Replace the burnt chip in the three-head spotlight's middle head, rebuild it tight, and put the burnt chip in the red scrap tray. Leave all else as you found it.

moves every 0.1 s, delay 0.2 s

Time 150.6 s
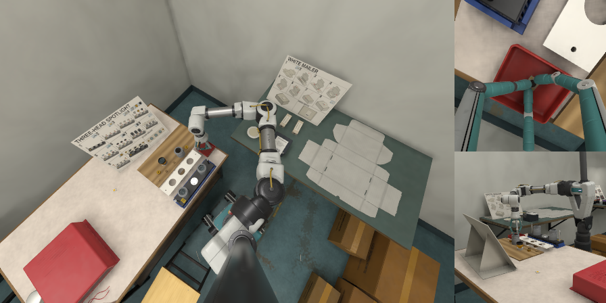C569 R461743350503600498419504559009t500493698i514506698m489503699e547659361

Rt500494501i504504502
Ri502502501m498502500
Ri501500500
Rm500499500
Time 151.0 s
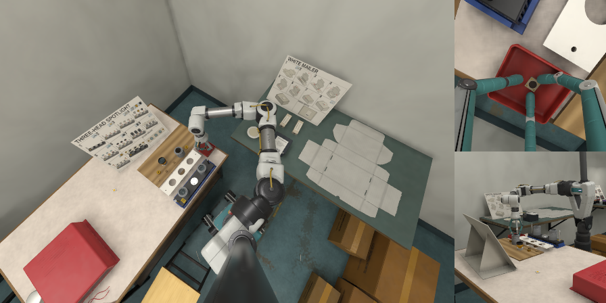C569 R462743350503600498419504559026t500481700i517510699m483510699e547659361

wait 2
R500488498
R500477498
R499462498
R497452498e500481501
R492447497e494479501
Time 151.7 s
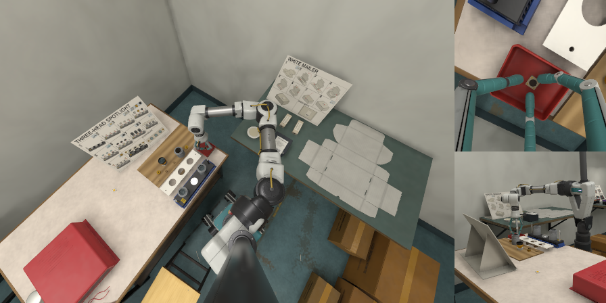C569 R462738350503600498419504559026t500481700i517510699m483509699e547657361

R487446496i499500500e488478501
R485454495
R485463495
R490477496
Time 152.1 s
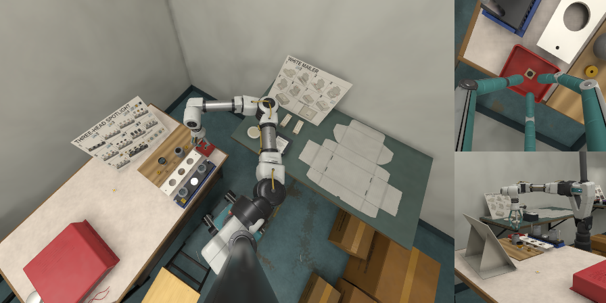C569 R459722349503600498419504559026t500481700i517510699m483509699e545650361

hold
hold
hold
hold
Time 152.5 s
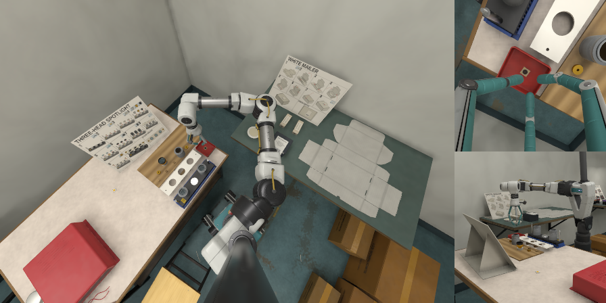C569 R456717349503600498419504559026t500481700i516510699m483509699e542648361

B500500501
B500502507
B501505519
B501508533
B501511547
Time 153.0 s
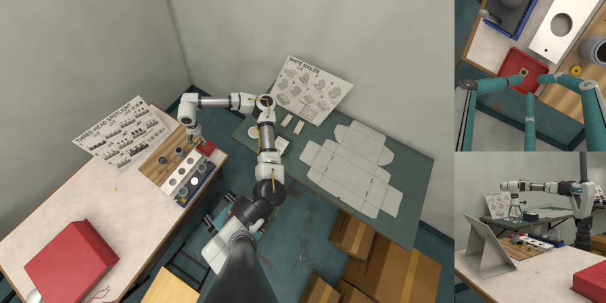C569 R455717348503600497419504559026t500481700i516510699m483509699e541648360

B501514558
B501516567
B501518574
B501518579
